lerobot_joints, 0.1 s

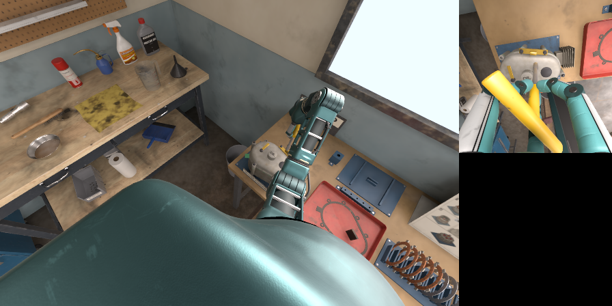R joints -17 39 87 22 -91 152, 578 194 291, 0 0 -100, -61 -79 0, 7, tips 0 -13 150, 9 5 149, -10 6 150. Torso joints 829. Base. Camera 78 49 889, 36 37 -86, 72 -69 0
{"j1.pos": -17.0, "j2.pos": 38.7, "j3.pos": 86.7, "j4.pos": 21.6, "j5.pos": -90.8, "j6.pos": 151.7, "grip.pos": 5, "thumb_x.pos": 0.0, "thumb_y.pos": -13.0, "thumb_z.pos": 150.1, "index_x.pos": 9.1, "index_y.pos": 5.2, "index_z.pos": 149.2, "middle_x.pos": -10.5, "middle_y.pos": 6.1, "middle_z.pos": 149.8, "t1.pos": 829.2, "forward.pos": 0.0, "left.pos": 0.0, "turn_left.pos": 0.0}

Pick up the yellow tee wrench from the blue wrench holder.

{"j1.pos": -22.1, "j2.pos": 40.4, "j3.pos": 83.2, "j4.pos": 23.8, "j5.pos": -90.5, "j6.pos": 148.5, "grip.pos": 18, "thumb_x.pos": -1.0, "thumb_y.pos": 15.9, "thumb_z.pos": 130.1, "index_x.pos": -20.0, "index_y.pos": -11.8, "index_z.pos": 124.2, "middle_x.pos": 21.5, "middle_y.pos": -16.9, "middle_z.pos": 118.8, "t1.pos": 829.3, "forward.pos": 0.2, "left.pos": 0.0, "turn_left.pos": 0.0}
